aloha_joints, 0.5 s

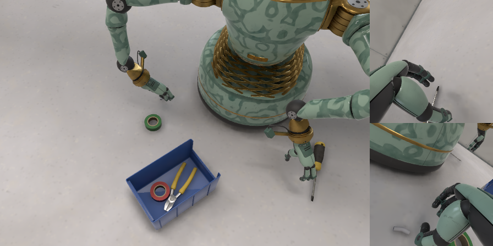R joints 88 69 13 91 4 -36 -141, 172 -291 49, -22 7 -97, 24 97 2, 20, tips 14 17 90, 14 62 91, 5 37 62. L joints 92 29 39 121 44 81 -20, 339 195 119, 1 -1 -100, -65 -76 0, 57, tips 13 -4 104, 18 -74 105, 3 -73 105. Torso joints 15. Camera 764 -18 944, -49 -15 -86, -32 95 1
[1.612, 0.503, 0.683, 2.108, 0.765, 1.409, -0.348, 0.70, 0.013, -0.004, 0.104, 0.018, -0.074, 0.105, 0.003, -0.073, 0.105, 1.530, 1.201, 0.231, 1.585, 0.074, -0.622, -2.467, 0.25, 0.014, 0.017, 0.090, 0.014, 0.062, 0.091, 0.005, 0.037, 0.062, 0.015]

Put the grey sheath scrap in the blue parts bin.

[1.612, 0.502, 0.683, 2.107, 0.766, 1.409, -0.349, 0.70, 0.013, -0.005, 0.104, 0.018, -0.074, 0.105, 0.003, -0.073, 0.105, 1.333, 1.231, 0.334, 1.484, 0.120, -0.678, -2.585, 0.25, 0.014, 0.017, 0.090, 0.014, 0.063, 0.092, 0.005, 0.036, 0.062, 0.015]
